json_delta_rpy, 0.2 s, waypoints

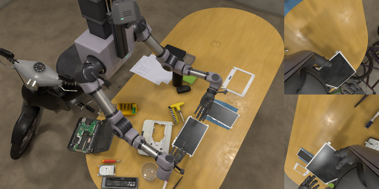R 581 -129 247, -2 99 17, -4 17 -99, 96, tips 15 -12 123, 28 126 114, 5 100 125, -18 129 110, -40 102 103. L 572 136 249, 3 -98 17, -1 17 98, 96, tips 15 12 123, 27 -111 122, 5 -126 121, -17 -112 120, -40 -101 104. Base. Camera 838 -785 1695, -37 47 -80, 83 56 -6

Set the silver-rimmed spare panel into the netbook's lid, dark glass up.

{"right": {"position": {"x": 0.4, "y": 4.3, "z": 21.8}, "rotation": {"roll": 1.5, "pitch": -0.1, "yaw": -0.5}, "thumb": {"thumb_x": 0.0, "thumb_y": 0.2, "thumb_z": 0.2}, "index": {"index_x": 0.3, "index_y": 3.7, "index_z": -3.1}, "middle": {"middle_x": 0.0, "middle_y": -0.2, "middle_z": 0.0}, "ring": {"ring_x": 1.0, "ring_y": -13.6, "ring_z": 7.9}, "little": {"little_x": 0.4, "little_y": 0.1, "little_z": 0.0}}, "left": {"position": {"x": -0.3, "y": -4.4, "z": 21.5}, "rotation": {"roll": -1.5, "pitch": 0.1, "yaw": 0.0}, "thumb": {"thumb_x": 0.0, "thumb_y": -0.2, "thumb_z": 0.2}, "index": {"index_x": -0.1, "index_y": -0.2, "index_z": 0.0}, "middle": {"middle_x": 0.0, "middle_y": 5.3, "middle_z": 2.1}, "ring": {"ring_x": 0.2, "ring_y": 0.5, "ring_z": 0.0}, "little": {"little_x": -0.5, "little_y": -1.2, "little_z": -0.8}}, "base": {"forward": 0.0, "left": 0.1, "turn_left": 0.0}}
